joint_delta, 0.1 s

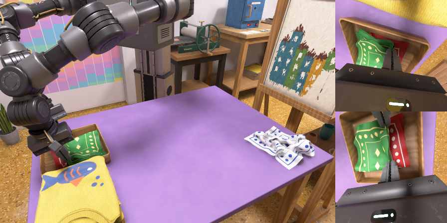R joints 83 8 -115 82 -39 3 -77, 528 27 848, 1 42 -91, 88 -43 -19, 3. L joints 87 -2 -131 49 -62 35 26, 582 119 850, -24 -2 -97, 84 -51 -20, 3. Torso joints 791. Base. Camera 850 668 1335, -73 -44 -52, -51 86 0

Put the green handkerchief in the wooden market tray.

R507497483493508486502498 L493491499475517493498497 T498 B500500500
